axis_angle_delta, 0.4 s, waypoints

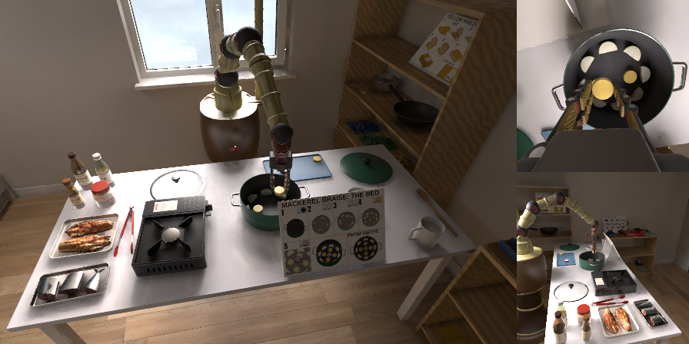R 694 157 166, -1 0 -100, -18 -98 0, 43. Base. Camera 1608 -87 1022, -76 13 -63, 17 99 -1

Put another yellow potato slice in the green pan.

position: 3.2 -3.7 0.1; rotation: -0.08 -0.08 0.99 4.3; gripper: 4.0
base: 0.0 0.0 0.0
